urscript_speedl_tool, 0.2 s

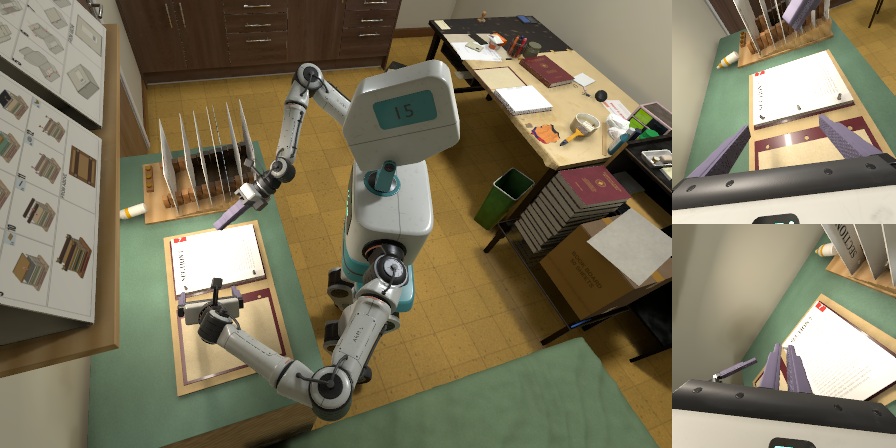R -246 955 664, -70 57 -42, 29 78 56, 11. L -252 1028 469, -29 72 63, 95 15 27, 128. Base. Camera 1151, 9 80 59, 99 -12 0

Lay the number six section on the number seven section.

speedl(in_tool([0.156, -0.010, -0.056, -0.79, 0.60, -0.06]), a=5) # right
rq_move(234) # right
speedl(in_tool([0.000, 0.000, 0.000, 0.00, 0.00, 0.00]), a=5) # left
rq_move(1) # left
set_base([0.000, 0.000, 0.00])
